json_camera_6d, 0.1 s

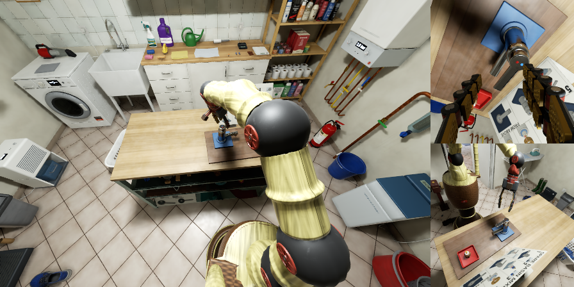R 47 -123 862, 25 35 90, -68 -60 42, 61. Camera 1736, 0 -58 -81
{"arm": {"position": [0.047, -0.123, 0.862], "rotation": [-0.690, 0.719, -0.083, -0.678, -0.602, 0.421], "gripper": 0.061}}

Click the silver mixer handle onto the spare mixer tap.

{"arm": {"position": [0.056, -0.115, 0.840], "rotation": [-0.560, 0.815, -0.152, -0.801, -0.484, 0.352], "gripper": 0.061}}
